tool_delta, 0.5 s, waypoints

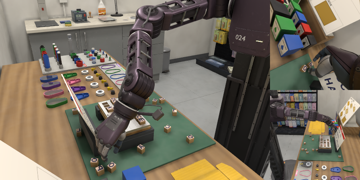R -64 416 426, -13 98 11, -63 0 -78, 14, tips 13 20 104, 13 58 105, 5 36 62, -8 34 56, -18 33 50. Base. Camera 491, 0 46 89, 100 0 0

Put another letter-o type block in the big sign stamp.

R503496546500500500501t500500500i500500500m500500500r500500500l500500500 B500500500
